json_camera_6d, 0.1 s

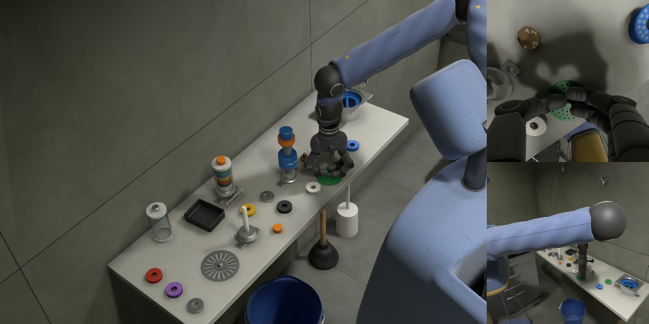R 268 39 1921, 9 74 67, 99 -12 1, 1, tips 0 -13 158, 15 7 158, -15 14 159. Camera 1350, -10 -73 -67
{"arm": {"position": [0.268, 0.039, 1.921], "rotation": [-0.089, -0.663, 0.743, 0.992, -0.124, 0.009], "gripper": 0.001, "thumb": [0.000, -0.013, 0.158], "index": [0.015, 0.007, 0.158], "middle": [-0.015, 0.014, 0.159]}}

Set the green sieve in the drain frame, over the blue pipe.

{"arm": {"position": [0.268, 0.039, 1.921], "rotation": [-0.089, -0.663, 0.743, 0.992, -0.123, 0.009], "gripper": 0.000, "thumb": [0.000, -0.008, 0.156], "index": [0.015, 0.006, 0.158], "middle": [-0.015, 0.009, 0.158]}}
